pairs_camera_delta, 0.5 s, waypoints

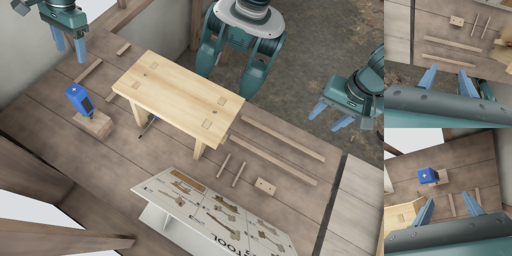R -333 -210 619, -20 64 74, -85 -48 19, 66. L 337 -20 570, -6 45 89, -85 -49 19, 50. Base. Camera 750, 6 -45 -89

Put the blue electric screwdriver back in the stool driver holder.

R: position x=-1 y=-94 z=+41 rotation rx=+0.3 ry=+0.1 rz=-0.1 | L: position x=+0 y=+0 z=+0 rotation rx=+0.2 ry=+0.2 rz=-0.3 | base forward=+1 left=+0 turn_left=+0.0
